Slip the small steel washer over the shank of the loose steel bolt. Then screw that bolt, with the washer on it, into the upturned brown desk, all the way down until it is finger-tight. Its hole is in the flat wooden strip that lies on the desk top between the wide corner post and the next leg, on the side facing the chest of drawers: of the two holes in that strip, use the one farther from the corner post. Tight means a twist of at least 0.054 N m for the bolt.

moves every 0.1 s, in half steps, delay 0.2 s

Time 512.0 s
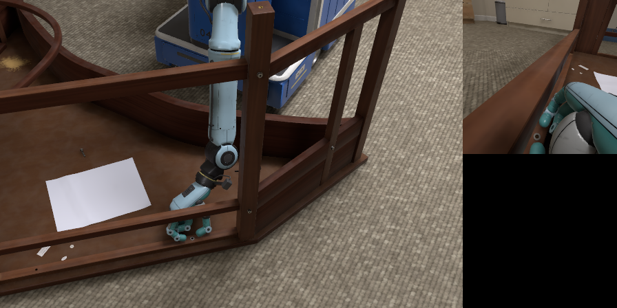C547 R477815460511588454406495467016t520530627i521577630m508552588r489548579l475547571e499674555

hold
hold
Rt500499501
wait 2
R500498500
R500494500
R496490508t500499500
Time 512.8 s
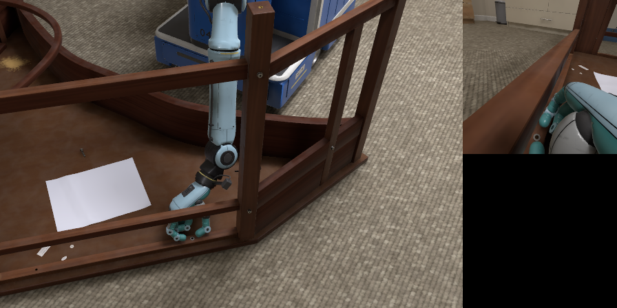C547 R477815460512588454406495467015t520531628i521577630m508552588r489548579l475547571e499674555

R494488518
R490490526t500501499
R490492529t500502500
R492496522t500503500
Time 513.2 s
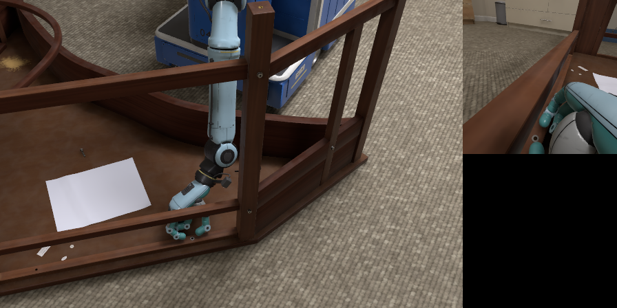C547 R477813462511588454406495467016t520531628i521577630m508552588r489548579l475547571e499672555

Rt500503500
Rt500503500
hold
hold
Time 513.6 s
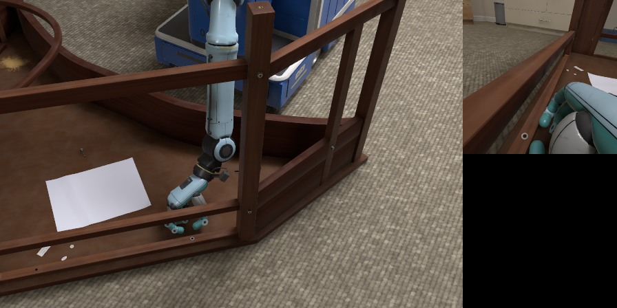C547 R475812465511588454406495467013t520533628i521577630m508552588r489548579l475547571e498669555

R486488550e488462494
R471474598e476432499
R447464635
R428462634500498500500
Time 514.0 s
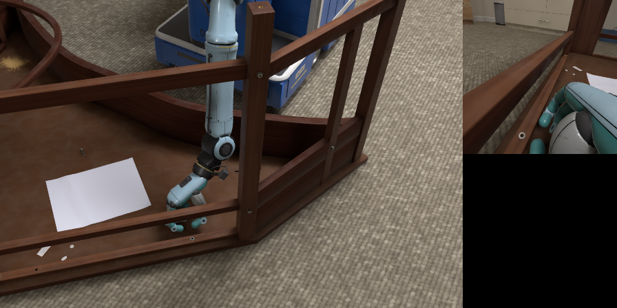C547 R474812469511588454406495467011t520535628i521577630m508552588r489548579l475547571e498668555

R407464621503496500500
R388466607503494500500
R377466599503492500500
R374468598503492500500
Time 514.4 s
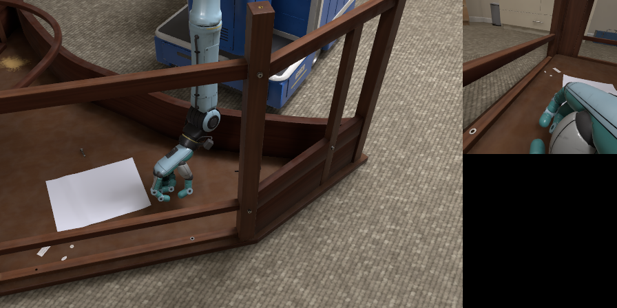C547 R462805491511589455406495466011t520535628i521577630m508552588r489548579l475547571e489654558

R373470597503494500500
R374474596503494500500
R373480597503494500500
R373488597503494500500
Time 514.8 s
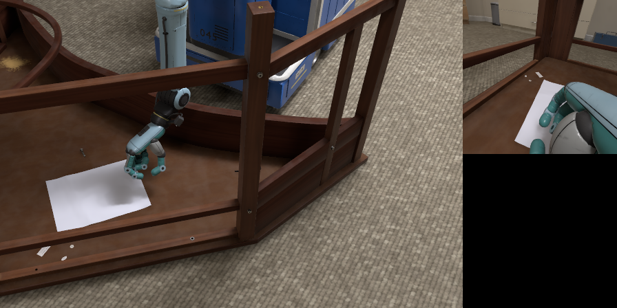C547 R440800507513589457408495461011t520535628i521577630m508552588r489548579l475547571e469646564

R371498598501494502500
R372506600501492502500
R374514598501492502500
R373518597504494502500
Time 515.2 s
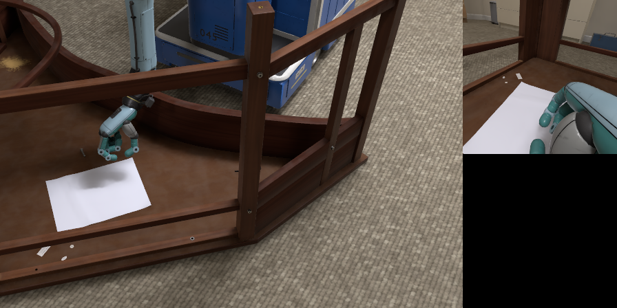C547 R419798524514590459410495458011t520535628i521577630m508552588r489548579l475547571e448642575

R375524597504494502500
R376522591504494502500
R393520581
R412516566501496502500
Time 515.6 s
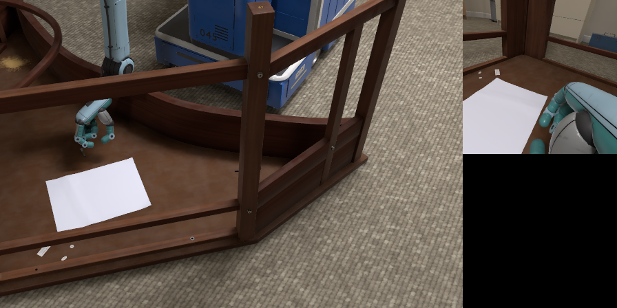C547 R397801540515591461412495453011t520535628i521577630m508552588r489548579l475547571e430645591

R438512550
R455508533501498502500
R475504520
hold
